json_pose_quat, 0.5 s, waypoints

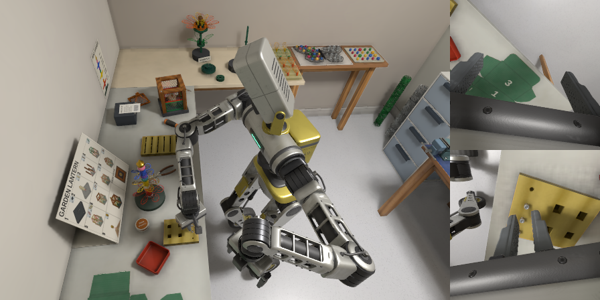R 411 107 870, -1 0 -100, 96 26 -1, 19. L 335 396 1140, 0 0 -100, -33 94 0, 110. Base. Camera 520 595 1925, -28 -59 -76, -93 37 5
{"right": {"position": [0.411, 0.107, 0.870], "rotation": [0.002, -0.607, -0.795, 0.005], "gripper": 0.019}, "left": {"position": [0.335, 0.396, 1.140], "rotation": [0.002, -0.169, 0.986, -0.002], "gripper": 0.110}, "base": [0.000, 0.000, 0.000]}

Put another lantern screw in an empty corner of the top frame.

{"right": {"position": [0.412, 0.112, 0.836], "rotation": [0.002, -0.607, -0.795, 0.003]}}
